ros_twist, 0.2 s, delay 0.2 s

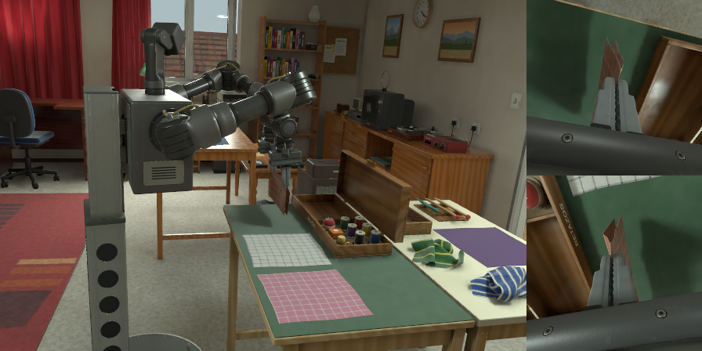R 517 -13 174, 10 -1 -100, -98 17 -10, 2. L 548 179 175, 10 -1 -100, 98 -16 10, 2. Base. Camera -172 -1456 642, 37 89 -27, 93 -37 5

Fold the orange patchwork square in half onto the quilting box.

right_twist: {linear: {x: 0.066, y: -0.011, z: 0.006}, angular: {x: -0.03, y: -0.14, z: 0.00}}
right_gripper: {position: 0.003}
left_twist: {linear: {x: 0.067, y: -0.011, z: 0.005}, angular: {x: -0.03, y: -0.14, z: 0.00}}
left_gripper: {position: 0.005}
cmd_vel: {linear: {x: 0.000, y: 0.000}, angular: {z: 0.00}}
